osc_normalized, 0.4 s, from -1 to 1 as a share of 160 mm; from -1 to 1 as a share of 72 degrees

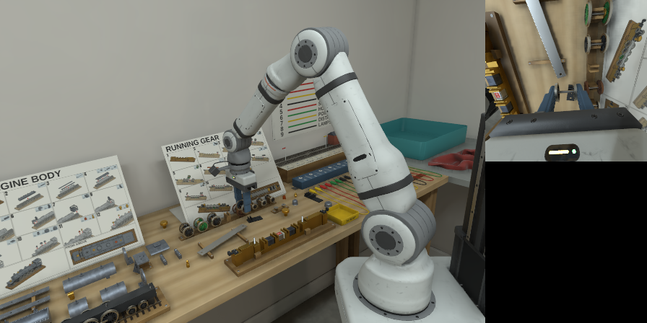R 423 -312 935, 0 0 -100, 64 -77 0, 38. Base. Camera 289 590 1403, 13 -94 -33, -99 -11 -9

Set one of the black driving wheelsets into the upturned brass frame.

[-0.544, 0.272, 0.003, -0.001, -0.002, -0.007, 1.00, 0.000, 0.000, 0.000]
